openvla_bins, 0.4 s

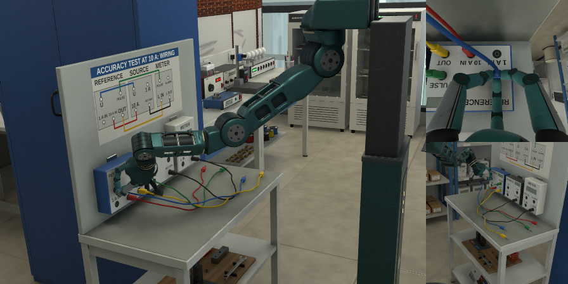R -296 146 1594, -64 53 55, -71 -15 -68, 9, tips 0 -15 151, 13 7 151, -8 5 149. Base. Camera 1535, -5 -95 -30

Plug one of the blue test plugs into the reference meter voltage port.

141 124 119 129 127 130 22 128 116 133 143 137 137 126 129 128 128 128 128
